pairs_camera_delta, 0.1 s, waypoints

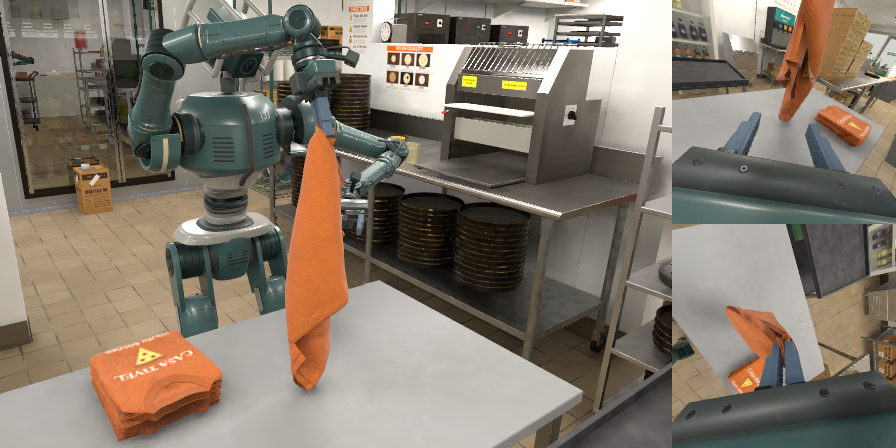R -20 -175 1019, 21 98 -3, 44 -12 -89, 5. L 20 12 1328, -10 49 -87, -100 -4 9, 63. Base. Camera 675, 2 -95 -32

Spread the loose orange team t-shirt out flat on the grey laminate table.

R: position x=+3 y=+2 z=-1 rotation rx=+1.6 ry=+10.8 rz=-0.5 grip=-5 | L: position x=-10 y=-2 z=-2 rotation rx=+0.0 ry=+0.2 rz=+0.1 | base forward=+0 left=+0 turn_left=+0.0
